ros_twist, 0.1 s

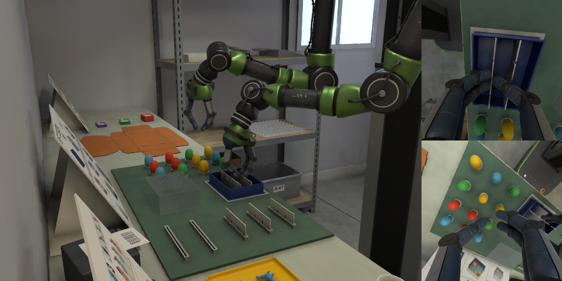R 450 -350 967, 0 0 -100, -64 77 0, 16, tips 0 -17 145, 12 16 146, -12 16 146. L 399 -160 857, -8 0 -100, 100 0 -8, 2, tips 0 10 145, 12 -9 146, -12 -9 146. Base. Camera 905 803 1266, -38 -88 -27, -92 40 -2

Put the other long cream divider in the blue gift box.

right_twist: {linear: {x: 0.020, y: 0.097, z: -0.020}, angular: {x: 0.05, y: -0.02, z: 0.22}}
right_gripper: {position: 0.016}
right_thumb: {thumb_x: 0.000, thumb_y: 0.000, thumb_z: 0.000}
right_index: {index_x: 0.000, index_y: 0.000, index_z: 0.000}
right_middle: {middle_x: 0.000, middle_y: 0.000, middle_z: 0.000}
left_twist: {linear: {x: -0.002, y: 0.082, z: 0.181}, angular: {x: 0.02, y: -0.06, z: 0.27}}
left_gripper: {position: 0.015}
left_thumb: {thumb_x: 0.000, thumb_y: 0.019, thumb_z: 0.000}
left_index: {index_x: 0.000, index_y: -0.018, index_z: -0.001}
left_middle: {middle_x: 0.000, middle_y: -0.018, middle_z: -0.001}
cmd_vel: {linear: {x: 0.000, y: 0.000}, angular: {z: 0.00}}
